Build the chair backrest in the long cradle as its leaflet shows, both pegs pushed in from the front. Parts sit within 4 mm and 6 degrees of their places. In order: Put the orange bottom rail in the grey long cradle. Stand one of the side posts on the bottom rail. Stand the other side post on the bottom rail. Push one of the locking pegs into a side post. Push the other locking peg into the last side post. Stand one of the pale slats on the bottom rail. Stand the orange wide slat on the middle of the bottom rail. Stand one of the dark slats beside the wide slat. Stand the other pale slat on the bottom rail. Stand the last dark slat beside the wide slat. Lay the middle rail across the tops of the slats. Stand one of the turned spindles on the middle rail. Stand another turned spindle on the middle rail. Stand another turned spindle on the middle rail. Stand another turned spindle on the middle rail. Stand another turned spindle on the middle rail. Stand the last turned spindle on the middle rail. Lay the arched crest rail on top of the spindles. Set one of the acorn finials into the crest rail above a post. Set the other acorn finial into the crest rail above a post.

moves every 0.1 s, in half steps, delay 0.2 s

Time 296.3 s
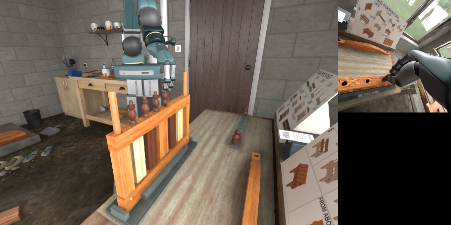C520 R498526382497600500538501407009t515534624i521556625m504559625e462417472

hold
hold
R498506500
R498512502t499509497i500497499m501494497
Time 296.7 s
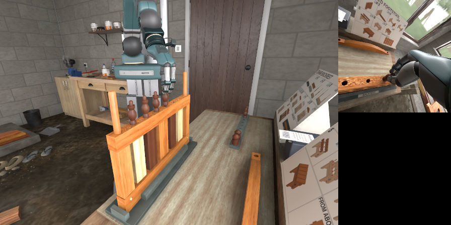C520 R498527382497600500538501407009t515534624i521556624m504559625e463417471

Rt500503499i500499500m500498499
R500502500t500499500i500501500m500501500
Rt500497500i500503500m500503500
Rt500495500i500505500m500505500
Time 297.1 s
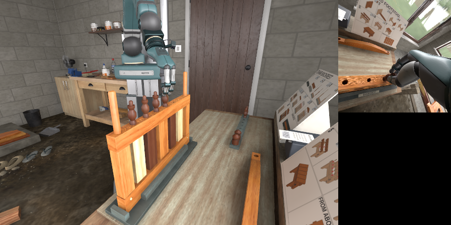C520 R498528383497600500537501407011t515533624i521557625m503560625e463417471

Rt500488500i500514501m500511500
Rt500491500i500512501m500510500
Rt500494500
R500500500t500499500
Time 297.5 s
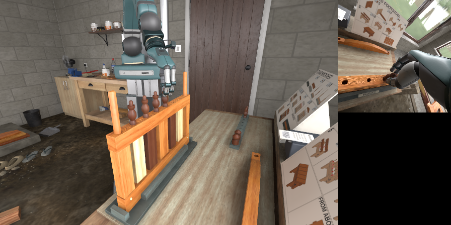C520 R498529383497600500537501407031t515523624i521568625m503569625e463418470

hold
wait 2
R500472500
R506446503t500501500i500499500m501499500
R526440519506496501500t500505499i500497499m501498499
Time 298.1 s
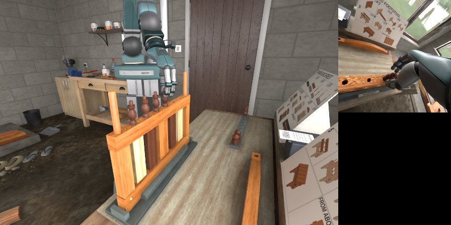C520 R498528383497600500537501407034t515522624i521571625m504572625e462417471

R551454539516494500500t500503500i500497500m500496500
R577492558524494501500t500504500i500497500m500499500
R593528573526492503500t501508498i499495499m500498499
R602544580524488505500t500501500i500499500m500499500
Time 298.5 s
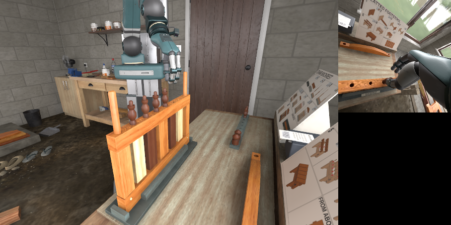C520 R505517388497600507540508409029t515526624i521569625m504569625e464414477

R604546582518484504500t500505499i500497499m500497499
R604546586512480504500t499498501i500501501m500501501
R603546590506476501500t499497501i500502501m500500501
R603544592500474498500
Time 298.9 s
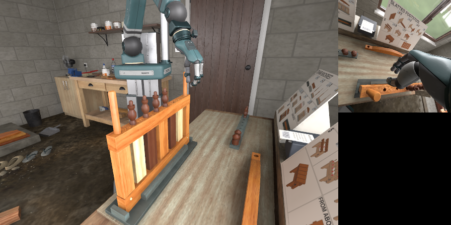C520 R526526405492597522548523415022t516530623i521566625m504567625e474418476

R603544594495470495500i500501500
R600544596493468495500
R600544596493468495500t500499500
R603542594493470493500
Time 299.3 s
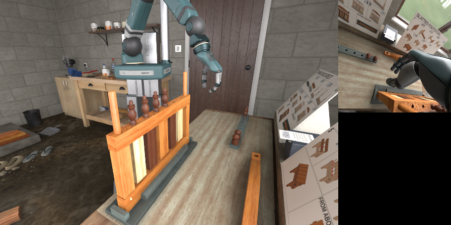C520 R546536424488598519565522427026t515527624i521568626m504568626e485421480

R601542594493470493500
R600544596493470493500
R600544596493470491500
R600542596495472491500
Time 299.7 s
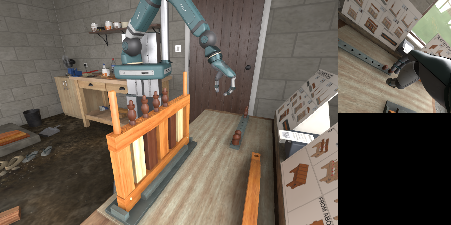C520 R567545443489599512581516443027t515526624i521568625m504568626e497427484

R600542596495474491500
R598544596495474491500
R599544594495474491500
R599542594495476489500
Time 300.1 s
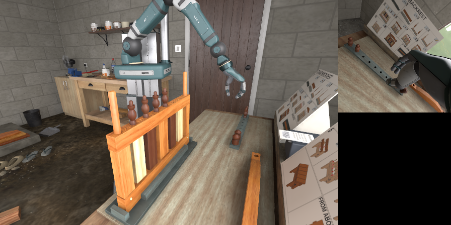C520 R588554462492599506591510460027t515526624i521568625m504568626e510436491

R597544593495476489500
R590544586495478491500
R577542573497482492500
R552542549499490494500
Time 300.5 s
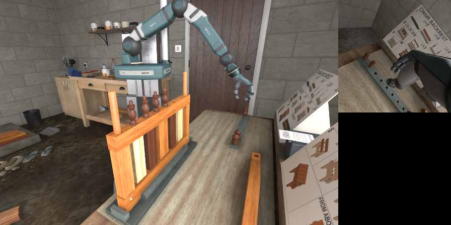C520 R608564481496600501597504477027t515526624i521568625m504568626e521450498

R529540528499494494500
R511526509
hold
hold
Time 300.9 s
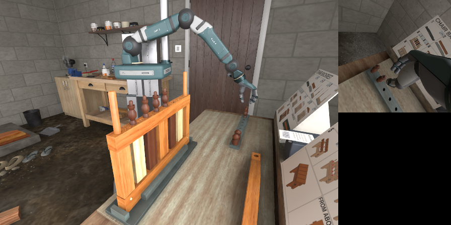C520 R618572490500600500599500484027t515526624i521568625m504568626e526459501

R500498502
hold
hold
hold
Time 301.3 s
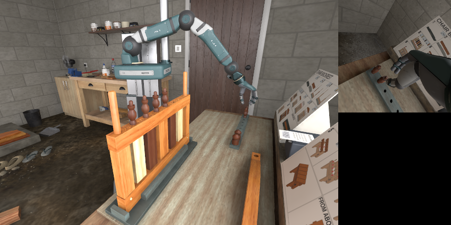C520 R618573490500600500599500484027t515526624i521568625m504568626e526459501

R500498500
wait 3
R500524500
R500548500
R500558500500500502500
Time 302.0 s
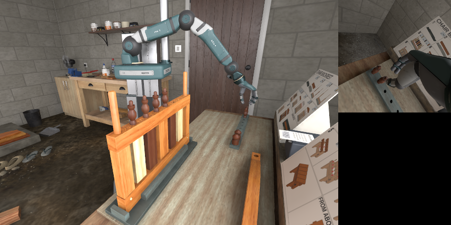C520 R618574490500600500599499484027t515526624i521568625m504568626e526460501

R500548500
R498528500
hold
hold
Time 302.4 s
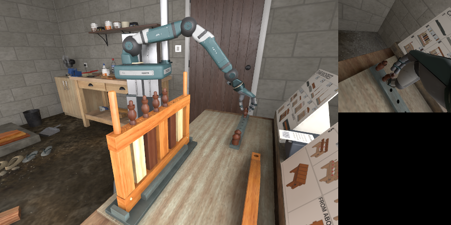C520 R618584490499600500599500484027t515526624i521568625m504568626e529468501

Rt500505500i500495500m500494500
R500500500
Rt500505500i500495500m500494500
Rt500504500i500495500m500494500
Rt500504500i500495500m500494500
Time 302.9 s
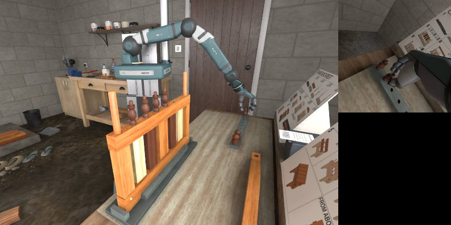C520 R618584490500600500599500484019t515530624i521564625m504563626e529468501

Rt500504500i500495500m500494500
Rt500499500i500494500m500499499
Rt500503499i500498499m500497498
Rt501509497i500496498m500496498
